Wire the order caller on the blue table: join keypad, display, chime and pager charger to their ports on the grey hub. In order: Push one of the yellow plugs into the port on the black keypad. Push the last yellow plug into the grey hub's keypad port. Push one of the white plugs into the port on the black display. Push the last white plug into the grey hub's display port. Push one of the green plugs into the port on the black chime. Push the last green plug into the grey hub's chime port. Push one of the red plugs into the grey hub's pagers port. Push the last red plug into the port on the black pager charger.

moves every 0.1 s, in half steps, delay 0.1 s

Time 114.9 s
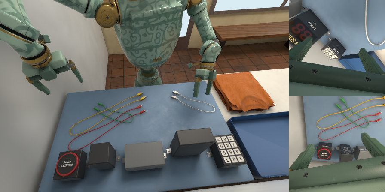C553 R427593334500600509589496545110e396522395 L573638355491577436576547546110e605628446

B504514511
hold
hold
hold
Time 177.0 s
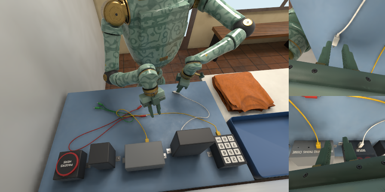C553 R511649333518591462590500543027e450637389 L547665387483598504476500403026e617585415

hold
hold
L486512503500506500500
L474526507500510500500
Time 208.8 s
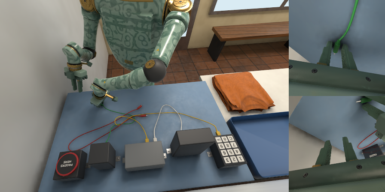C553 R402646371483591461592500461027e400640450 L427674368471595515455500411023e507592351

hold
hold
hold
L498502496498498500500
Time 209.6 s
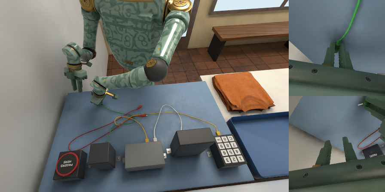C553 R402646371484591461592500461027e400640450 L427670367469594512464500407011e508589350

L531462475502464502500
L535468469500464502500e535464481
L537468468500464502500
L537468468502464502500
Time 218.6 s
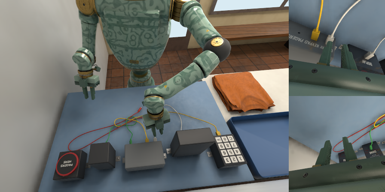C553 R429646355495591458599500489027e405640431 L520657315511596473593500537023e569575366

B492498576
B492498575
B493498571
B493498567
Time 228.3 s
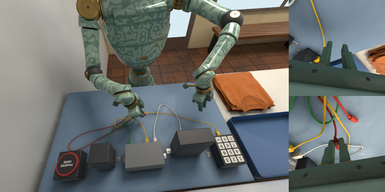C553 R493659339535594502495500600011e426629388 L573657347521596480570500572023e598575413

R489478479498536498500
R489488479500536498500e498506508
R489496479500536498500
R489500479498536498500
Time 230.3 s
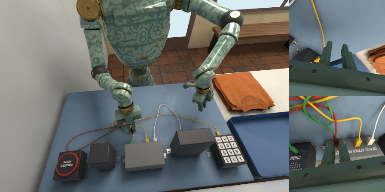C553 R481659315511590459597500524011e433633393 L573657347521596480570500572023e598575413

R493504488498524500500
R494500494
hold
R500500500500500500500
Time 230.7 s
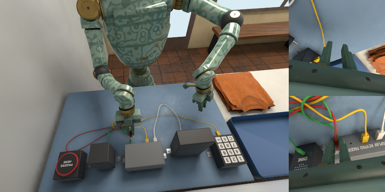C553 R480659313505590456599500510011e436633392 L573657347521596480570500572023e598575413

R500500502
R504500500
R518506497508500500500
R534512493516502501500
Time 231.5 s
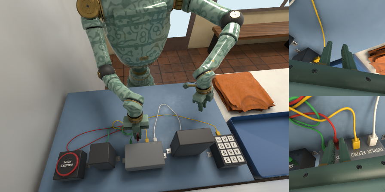C553 R489665310502594467600501510011e445627386 L573657347521596480570500572023e598575413

R503502484
R503500486500500498500
R503498488
R503500488
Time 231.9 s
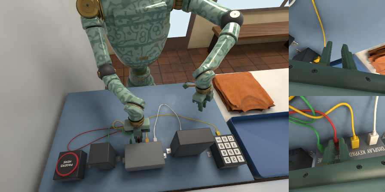C553 R490665307503595468600500510011e446624383 L573657347521596480570500572023e598575413

hold
hold
hold
R503500488
R503500486
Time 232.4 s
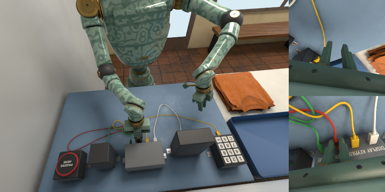C553 R490665306503595468600500509011e447623383 L573657347521596479570500572023e598575413

R503500484
R503500482
R503500482
hold
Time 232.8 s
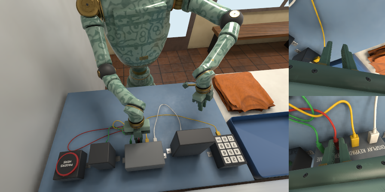C553 R490665305503595469600500510011e447622382 L573657347521596479570500572023e598575413

hold
hold
R503500484492500498500
R503500480490500498500
R503500478498500500500
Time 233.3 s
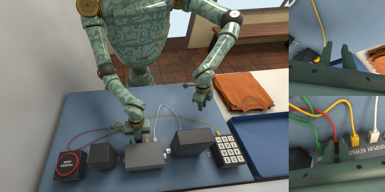C553 R490665305503595467600500510011e447622382 L573657347521595479570500572023e598575413

R503498478506500500500
R503498476500500498500
R503500476490500498500
hold
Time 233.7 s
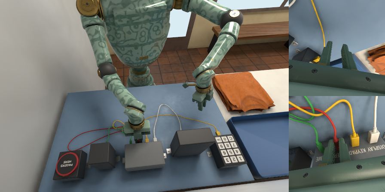C553 R490665305502596472599501510011e449620380 L573657348521595479570500572023e598575413

hold
R503498484
R502498490496500498500
R502496498498500498500
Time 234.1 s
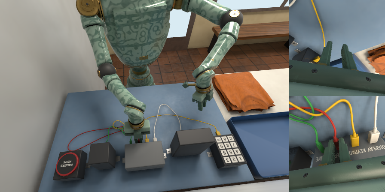C553 R490666305502595470599501510011e448621381 L573657347521596479570500572023e598575413

R502496502500500498500
R502496504
hold
hold
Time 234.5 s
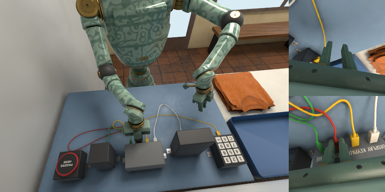C553 R490665305503596471599500510011e448621381 L573657347521596480570500572023e598575413

R502498502500500500512
R502496502
R500486506
R498472510
R497460518500494500500
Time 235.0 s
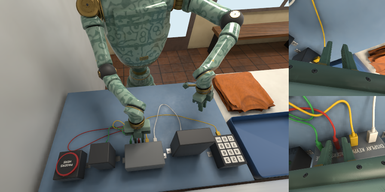C553 R490664305503596471599500510023e448621381 L573657347521596480570500572023e598575413

R497454524500488500500e492510508
R499468522500478500500
R499488520500468500500
R499500520500462500500
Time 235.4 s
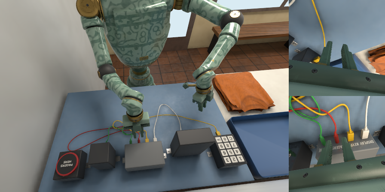C553 R490656310506595471598500519023e446624383 L573657347521596480570500572023e598575413

R499500518500462500500
R499500518500462500500
R501500518500462500500
R499498518500464500500
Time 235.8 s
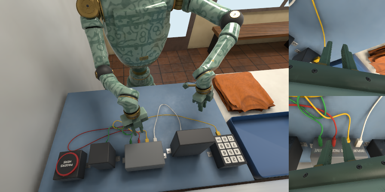C553 R490656314514595473588500547023e442626385 L573657347521596480570500572023e598575413

R499498520500464500500
R499500520500462498500
R501500518500462498500
R501498518500464500500
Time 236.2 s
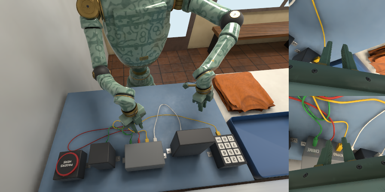C553 R490656318521595478571500570023e437627386 L573657347521596480570500572023e598575413

R499498518500464500500
R501498518500464498500
R501500520500462498500
R499500520500462500500
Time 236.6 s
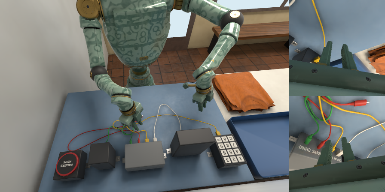C553 R490656322528595486546500589023e433628385 L573657347521596480570500572023e598575413

R499498518500464500500
R499498518500464500500
R499500518500462498500
R501500518500462498500
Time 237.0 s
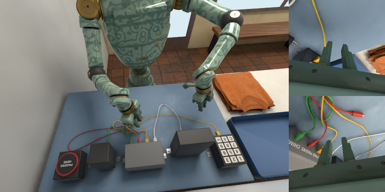C553 R490656326530595493522500598023e432627385 L573657347521596480570500572023e598575413

R501498518500464500500
R501498520500464500500
R499500520500464500500
R499504518500462498500
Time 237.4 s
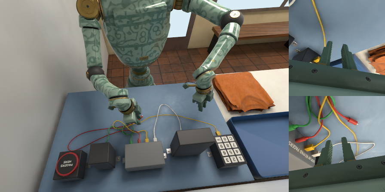C553 R490656330531595503490500599023e430626383 L573657347521596480570500572023e598575413

R499510518500462498500
R501514518500464500500e508502502
R501514520500464500500e510502502
R501514520500464500500e508500500
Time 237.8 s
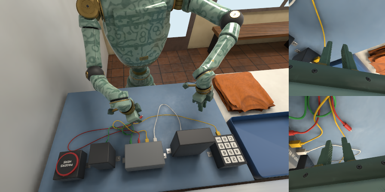C553 R490658334530595511465500594023e431626383 L573657347521596480570500572023e598575413

R499516520500462500500
R499516518500462500500
R501514518500464498500
R501510516500470498500
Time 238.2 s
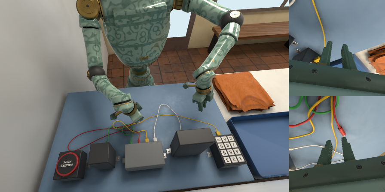C553 R490662338525595520437500578023e433626383 L573657347521596480570500572023e598575413

R499510514500476500500
R500504508500486500500
R500500502
hold
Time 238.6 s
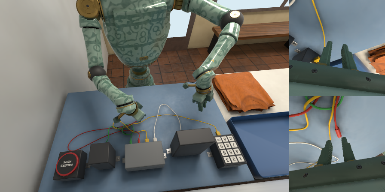C553 R490664340522595524426500567023e433626383 L573657347521596480570500572023e598575413

hold
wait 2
R498498500
hold
hold
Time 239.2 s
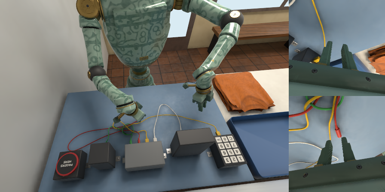C553 R490664340522595524426500568023e433626383 L573657347521596480570500572023e598575413

hold
R498516506500496500497
R496532510500492500500
R496538510500494500500
R498536508500496500500
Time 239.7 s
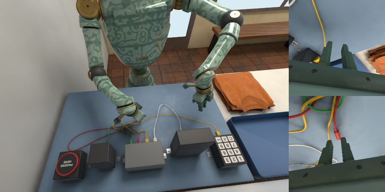C553 R490667341522595525424500565020e433627384 L573657347521596480570500572023e598575413

R500530504
R500520502e510508510
R500510502
hold
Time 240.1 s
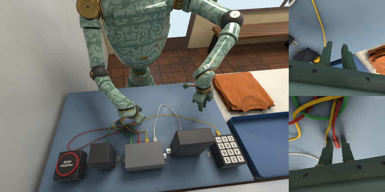C553 R490674342521594525423500564020e435629387 L573657347521596480570500572023e598575413

hold
R500500500500500500480
hold
hold
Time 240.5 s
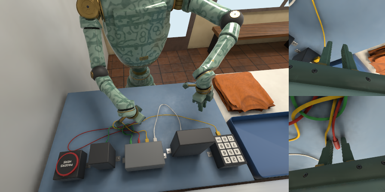C553 R490674342521594525423500564012e435629387 L573657347521596480570500572023e598575413

hold
R500490502500504500500
R500474502500514500500
R490460496500524500500
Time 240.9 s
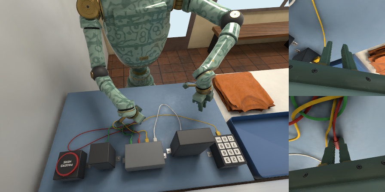C553 R490674342521594525424500565011e435629387 L573657347521596480570500572023e598575413

R474456489502530500500
R461462484502534498500
R453468482502538498500
R447472480502538498500
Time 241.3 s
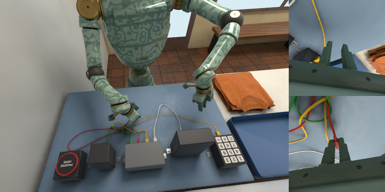C553 R485665340527594520440500580011e428629387 L573657347521596480570500572023e598575413

R445472478502538498500e456498506
R447472478502538498500e460498506
R447474480500536500500e458496506
R445478478500536500500e460496508
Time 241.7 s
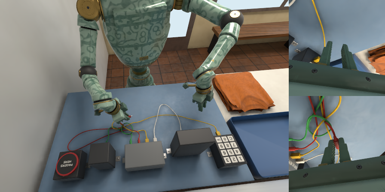C553 R471658334534593511469500595011e415628388 L573657347521596480570500572023e598575413

R447486478500538498500
R447494478500538498500
R447498480500536498500
R445498478500536498500
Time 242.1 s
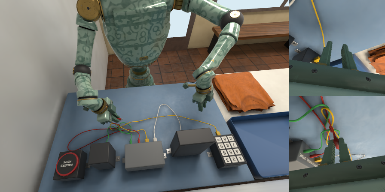C553 R461656330537593502494500600011e409628390 L573657347521596480570500572023e598575413

R445500478500538500500e479504519
R447500480498538500500e483506519
R447500480498538500500e481504517
R447498478498538498500e481502515
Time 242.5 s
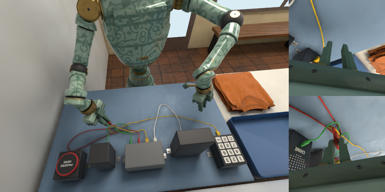C553 R449656325537593491523500597011e404629394 L573657347521596480570500572023e598575413

R445498478498536498500e483502513
R445498480500536500500
R447498478500538500500
R447498478498538500500
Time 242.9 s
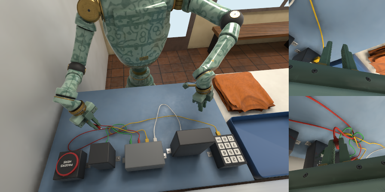C553 R437656320534592481550500587011e400629397 L573657347521596480570500572023e598575413

R447500480498538498500
R447500480498538498500e496504510
R447502478498538500500e500504508
R447504478498538500500e500502506
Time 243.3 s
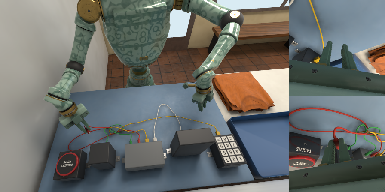C553 R424656315527591470575500566011e397629400 L573657347521596480570500572023e598575413

R445504478498538500500
R445506480498536500500
R447506480496536500500
R447506480496538500500
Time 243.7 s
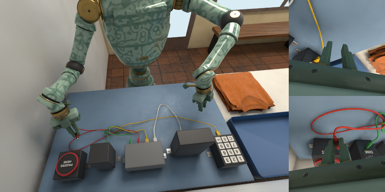C553 R414657310519591463589500545011e397629400 L573657347521596480570500572023e598575413

R447506480498538500500
R451504480498534502500
R459502482498528502500
R472502491498520500500
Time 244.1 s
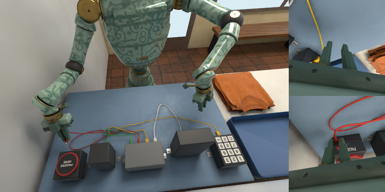C553 R401659305507590457599500516011e397628399 L573657347521596480570500572023e598575413

R488500497
hold
hold
R516502501506500500500
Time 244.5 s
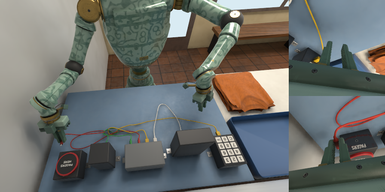C553 R399659304504590456600500510011e397628399 L573657347521596480570500572023e598575413

R536508500510500500500
R550514498514500503500
R556518498514500503500
R544522494510500500500
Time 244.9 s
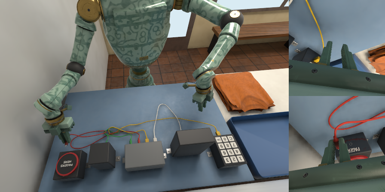C553 R405661304503592462600500510011e401628395 L573657347521596480570500572023e598575413

R527522487
R513514485
R505506486500500500500
R503500488
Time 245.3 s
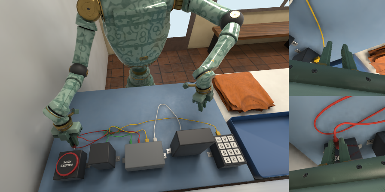C553 R412666301503594467600500510011e406627390 L573657347521596480570500572023e598575413

R503500488
R501498488
R500498490
hold
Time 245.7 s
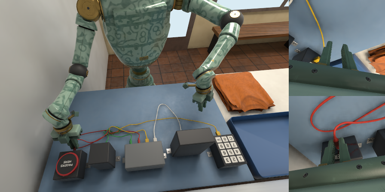C553 R413666299503594467599500510011e407626388 L573657347521596480570500572023e598575413

hold
R498498496
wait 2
R500498490496502500500
R501498484494502500500
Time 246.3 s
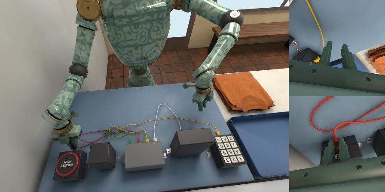C553 R413666298503594467599500510011e407625388 L573657347521596480570500572023e598575413

R501500480492500500500
R501500476
R501498480502500500500
R501496484508502500500
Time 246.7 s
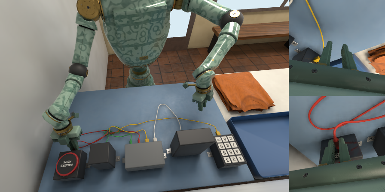C553 R413666297503594466599501511011e407625387 L573657347521596479570500572023e598575413

R501498484502502500500
R501498482492502498500
R501498482488502497500
hold
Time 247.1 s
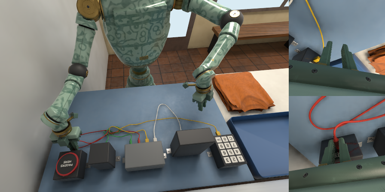C553 R413666297503595469599500510011e408623385 L573657347521596479570500572023e598575413

hold
R501498488498500500500
R500498492500500500500
R500498498500502500500
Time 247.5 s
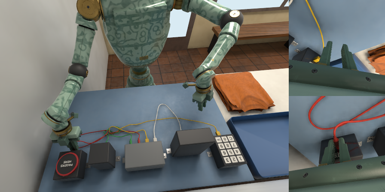C553 R413666297503595469599500511011e408624386 L573657347521596479570500572023e598575413

R500496502502502500500
hold
hold
R500498502
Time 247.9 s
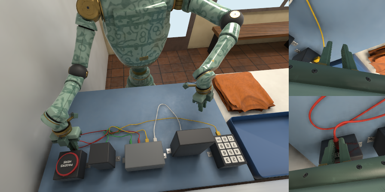C553 R413666297503595470600500510011e408624385 L573657347521596480570500572023e598575413

hold
R500498502500500500512
hold
R500496502
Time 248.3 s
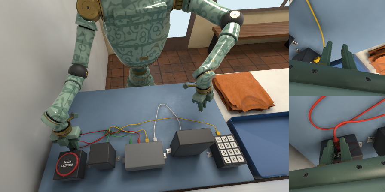C553 R413666297502595470600500510023e408624385 L573657347521596480570500572023e598575413

R500488504
R500474510500500500522
R499454528
R496440548e497520526
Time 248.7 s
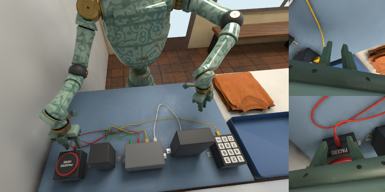C553 R413662299502595470600500510045e408624386 L573657347521596480570500572023e598575413

R493444572
R494454588
R492466582
R493474566
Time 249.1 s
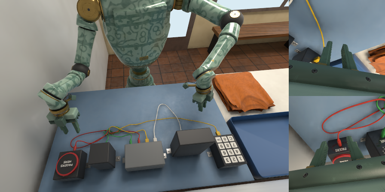C553 R411650316502595469600501510045e405631398 L573657347521596480570500572023e598575413

R496486538
hold
hold
hold
